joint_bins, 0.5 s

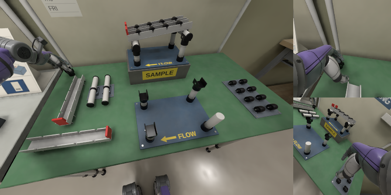R joints 94 136 -61 115 133 -63 -39, 249 -490 1097, 0 0 -100, 96 29 0, 28, tips 15 17 124, 15 76 126, 6 43 74, -10 40 66. L joints 111 49 -87 64 72 -43 62, 720 329 949, 22 -39 -89, -86 -51 1, 55, tips 15 -12 124, 24 -82 125, 6 -82 125, -10 -40 66. Torso joints 406. Base. Head -11 52. Camera 168 -15 1278, 60 -12 -79, -20 -98 0

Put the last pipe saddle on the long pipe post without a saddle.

128 128 128 128 128 128 128 73 128 128 128 128 128 128 128 128 128 128 128 128 123 93 133 57 123 135 136 146 128 128 128 128 128 128 128 128 128 128 128 128 128 128 128 128 128 128
